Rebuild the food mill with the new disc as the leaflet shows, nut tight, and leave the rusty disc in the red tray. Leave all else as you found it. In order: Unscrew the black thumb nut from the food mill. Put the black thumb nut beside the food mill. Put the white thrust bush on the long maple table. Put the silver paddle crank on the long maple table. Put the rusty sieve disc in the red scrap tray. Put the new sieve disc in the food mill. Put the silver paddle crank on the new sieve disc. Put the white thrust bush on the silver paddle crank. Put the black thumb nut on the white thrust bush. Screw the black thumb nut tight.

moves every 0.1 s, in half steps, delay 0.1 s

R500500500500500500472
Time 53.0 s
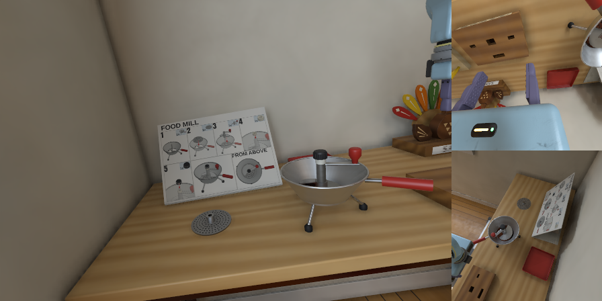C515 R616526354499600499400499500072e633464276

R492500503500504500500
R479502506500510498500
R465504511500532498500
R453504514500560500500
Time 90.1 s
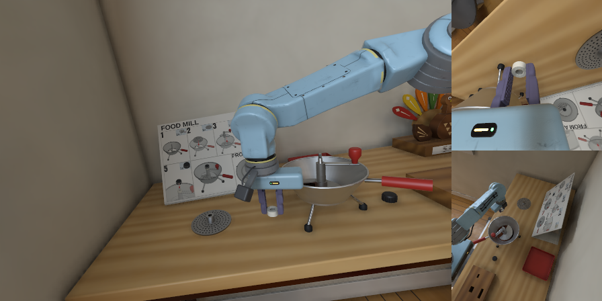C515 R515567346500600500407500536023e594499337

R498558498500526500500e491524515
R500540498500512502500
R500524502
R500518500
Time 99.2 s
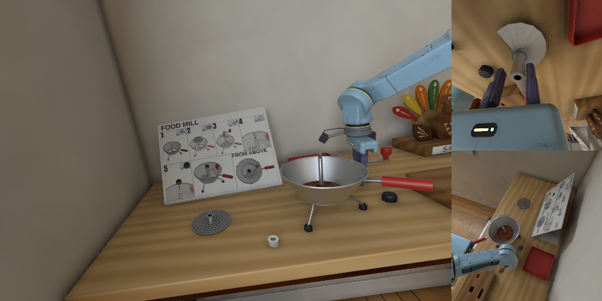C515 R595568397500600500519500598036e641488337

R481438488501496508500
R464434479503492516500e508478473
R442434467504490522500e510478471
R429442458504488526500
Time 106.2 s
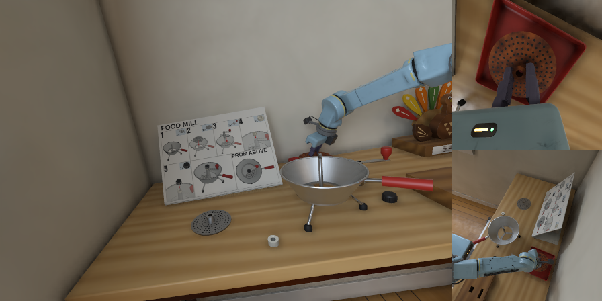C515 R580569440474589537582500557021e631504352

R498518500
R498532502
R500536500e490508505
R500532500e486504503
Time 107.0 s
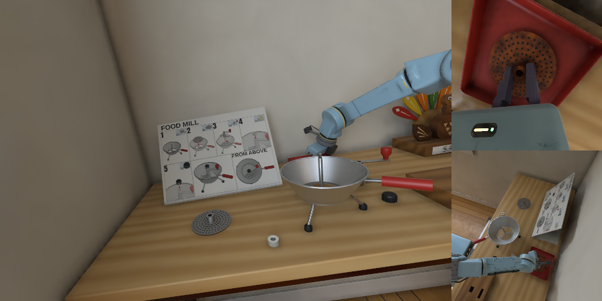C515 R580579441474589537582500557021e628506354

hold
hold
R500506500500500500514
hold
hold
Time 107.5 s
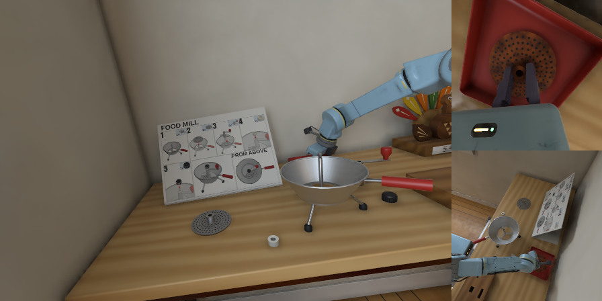C515 R580579441474589537582500557022e628506354

hold
R502496502
R506488504
R506476502
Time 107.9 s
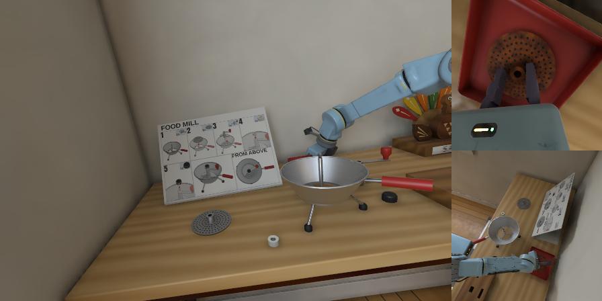C515 R580580441474589537582500557035e628506354

R500464500
R487458491500498500500
R466462479500496500500
R443468465500492500500
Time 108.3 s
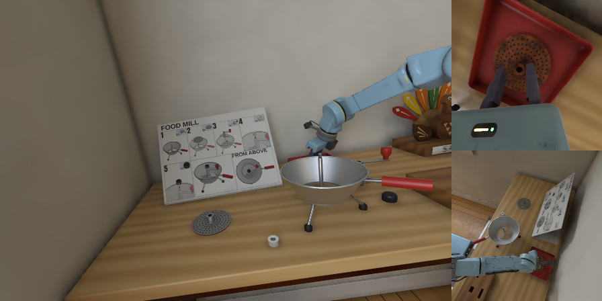C515 R580573440473589537582500558035e628504352

R425476454500488498500
R416482447500486500500
R412486445500486500500
R414492445500484500500
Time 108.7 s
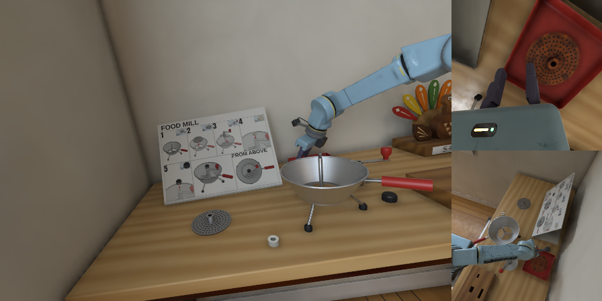C515 R564567431471589535577500564035e621499347

R408494443500484500500
R410496443498484500500
R410498443498484500500e449494480
R412498445500484500500e446496476
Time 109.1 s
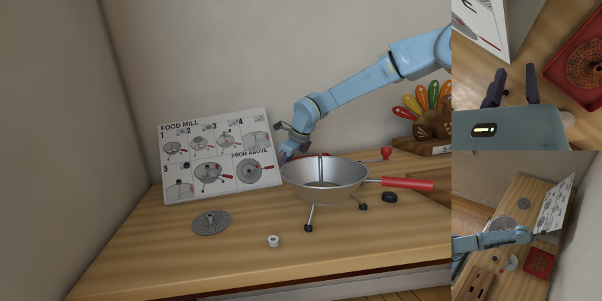C515 R545566418467589531568500573035e611497343

R410500443502484500500e449502480
R412502445500484500500
R412502443500484500500
R412504443500484500500
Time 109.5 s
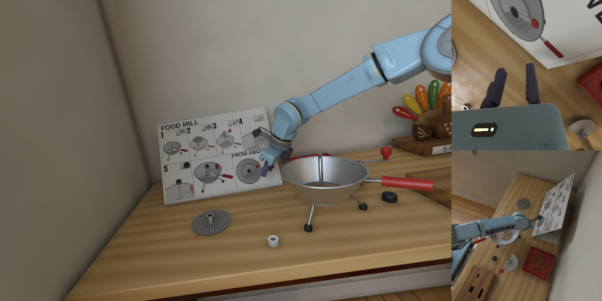C515 R525566406463589527559500581035e600497338

R412504443500484500500
R410506443500484500500
R412506445500486500500
R412508445500486500500
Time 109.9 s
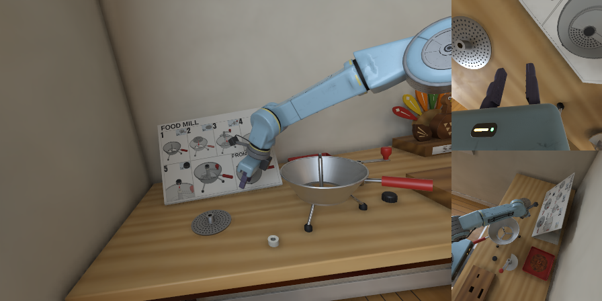C515 R506566393461589522549500587035e589500335

R412508443500484502500e450532492
R420510448500486502500e454532492
R431512456500490500500
R447510466500492500500
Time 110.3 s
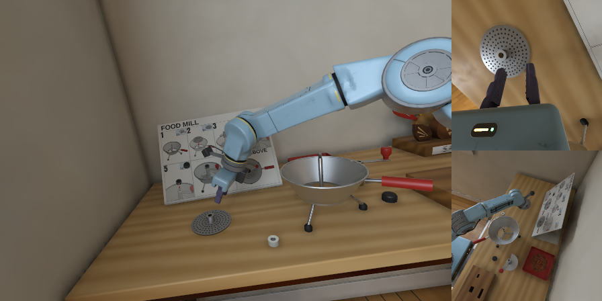C515 R487568381458589518539500592035e578507332

R464510477
R483508489
hold
R498500500
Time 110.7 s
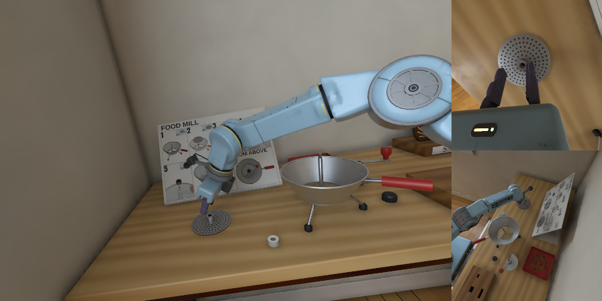C515 R479571375458589516536500593035e571511330

hold
hold
hold
R502512504
R502526506
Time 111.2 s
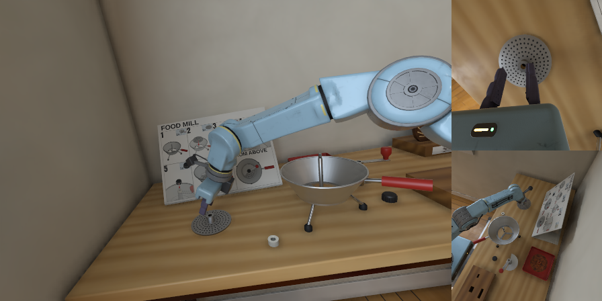C515 R479571375457589516536500593035e571511330

R500538504
R500538500
R498530496
R498518494
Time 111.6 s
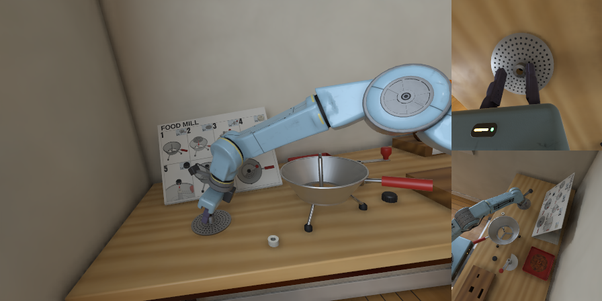C515 R479579376458589516536500593035e571514331

R498508494
R500504498
hold
R500500500500498500477
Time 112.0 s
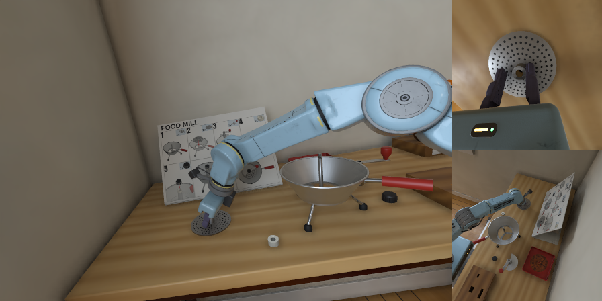C515 R478580375458589516536500593035e570514331

hold
R500500500500500500500
hold
hold
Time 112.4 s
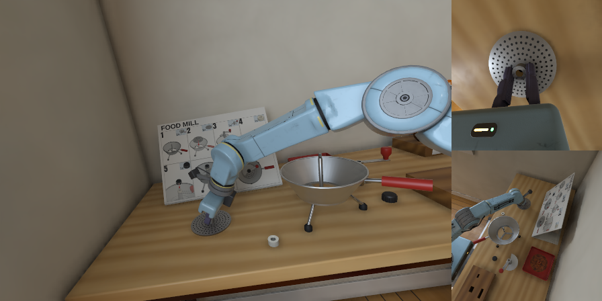C515 R478580375457589516535500594021e570514331

hold
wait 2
R500488500
R500472500
R508452501500498500500
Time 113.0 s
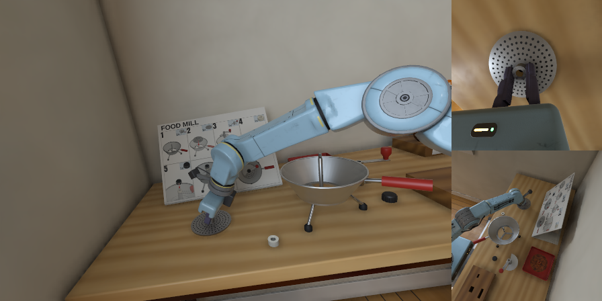C515 R478580375458589516535500594021e570514331

R518436499500496500500
R536426499500492500500
R554424496500488500500e560444503
R569426495500488500500e572440504
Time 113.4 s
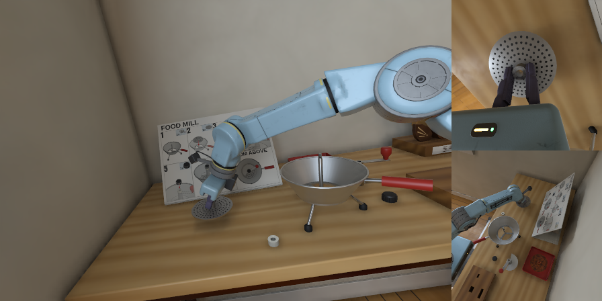C515 R482567375457589515532500595021e575507330

R577432496500488500500
R579440494498488500500
R583444494498486500500
R587448495500486498500
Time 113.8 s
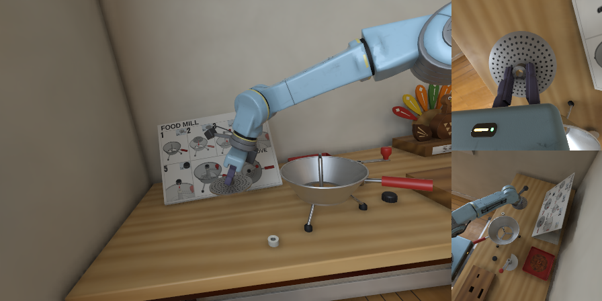C515 R498552374455589511523500597021e591494329

R589452495500486498500
R591456493498488500500
R595460493498488500500
R595464493500486500500e574466478
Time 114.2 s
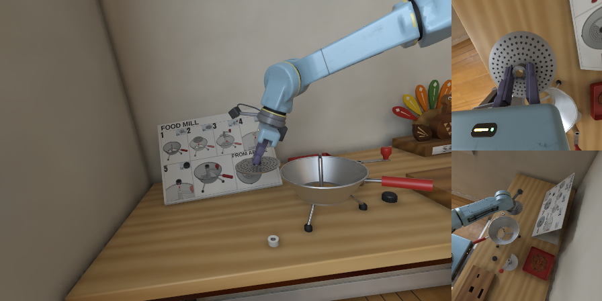C515 R518541372455589506513500599021e608484325

R595468495500486500500e572472476
R597474496498486500500e566474471
R595482493498488498500e559476469
R583496494500490498500
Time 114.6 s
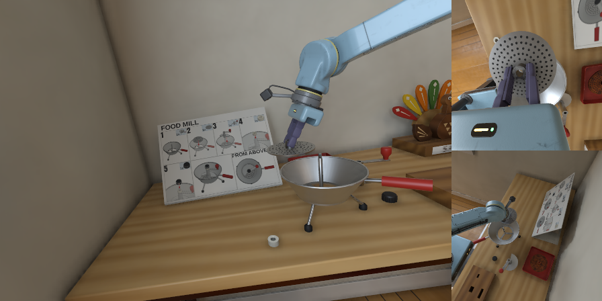C515 R538534371454589501502500600021e623477319

R569510495500492500500
R540518497
R518520499498498500500
R506512500
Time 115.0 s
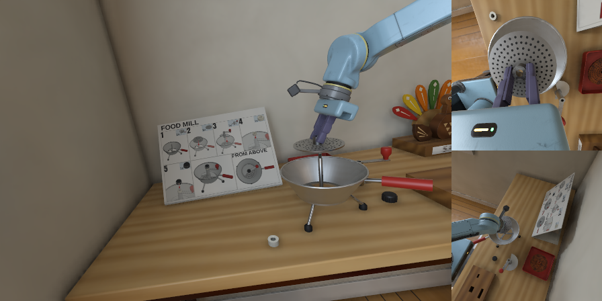C515 R553536370454589499497500600021e632473314

hold
R502500500
hold
hold
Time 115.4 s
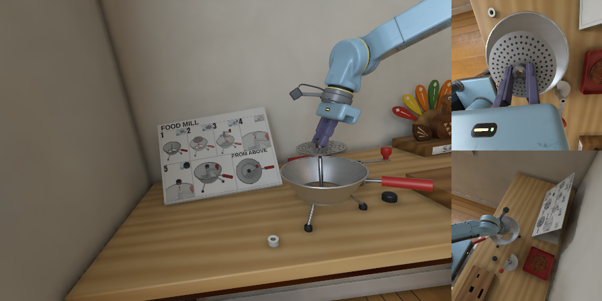C515 R553537370455589498496500600021e632474314

hold
R498510500
R498518500
R500522500
R500520500
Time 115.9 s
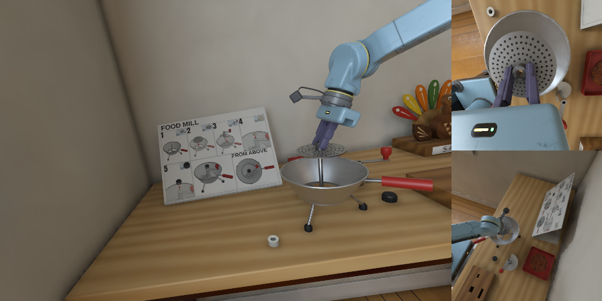C515 R553540370455589498496500600021e632474315

R500522500
R500524500
R500530500
R500538500
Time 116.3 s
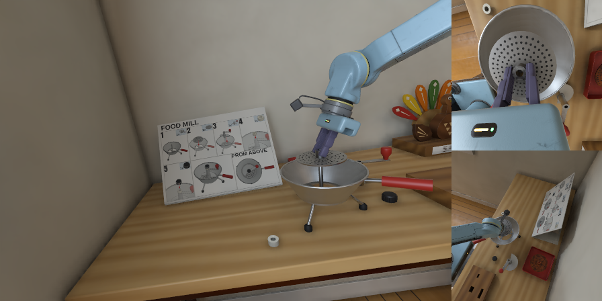C515 R553545370454589498496500600021e632475317

R500550500
R500556498
R500558500
R500554500e502516528
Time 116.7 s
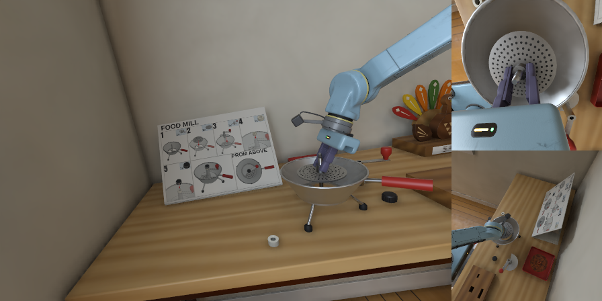C515 R553555370455589498496500600021e631477321

R500544500
R500532500
R500522498
R500516500
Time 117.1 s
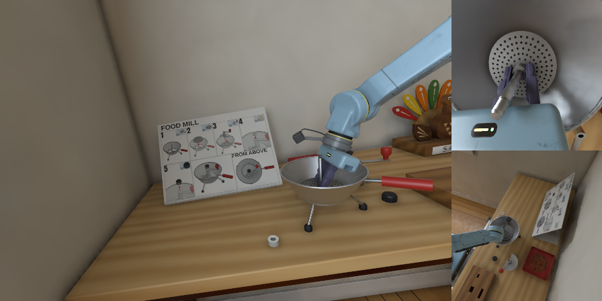C515 R553565370455589498496500600021e631480326

hold
hold
R500504500502500500514
hold
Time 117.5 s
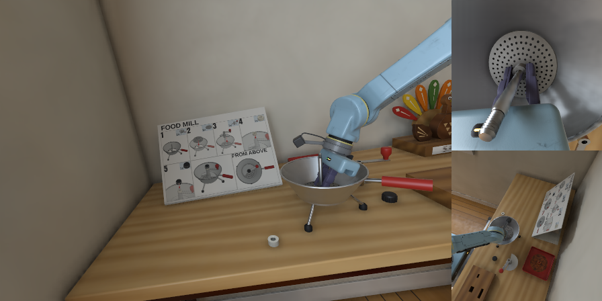C515 R553567370454589498496500600021e631480327

hold
hold
R500498500
R502492504
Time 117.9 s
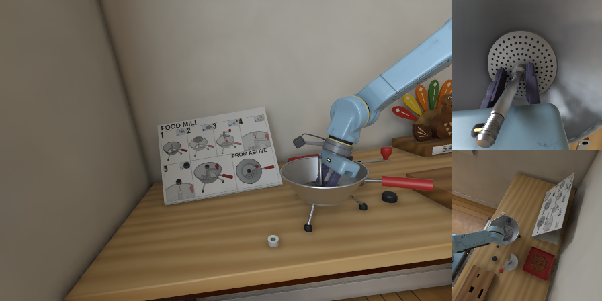C515 R553568370454589499496500600035e631480327

R502482506
R500468504
R498452502
R500436500
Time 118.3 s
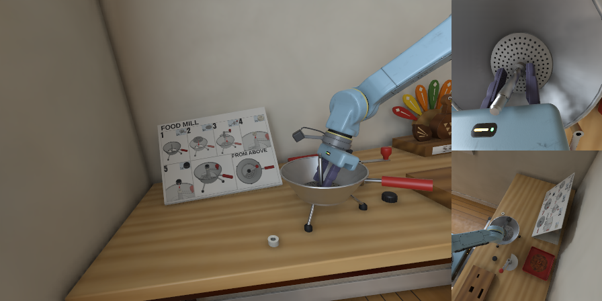C515 R553562371454589499496500600035e631479325

R500422500
R500418500e504484472
R502422502e506488476
R508436505498502498500
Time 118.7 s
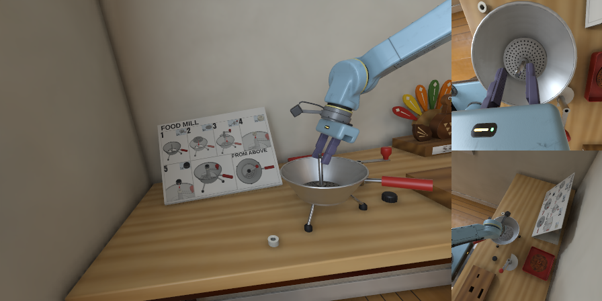C515 R553545371454589499496500600035e632475318

R515452509498502494500
R534476525501504488500
R553496536501508484500
R569518544500510478500
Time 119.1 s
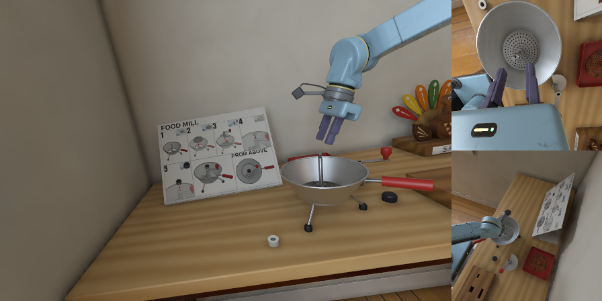C515 R559537375460592500499500600035e632474315

R580532550498512474500
R580542550498514474500
R580548550498514474500
R580552550498512472500e505520539
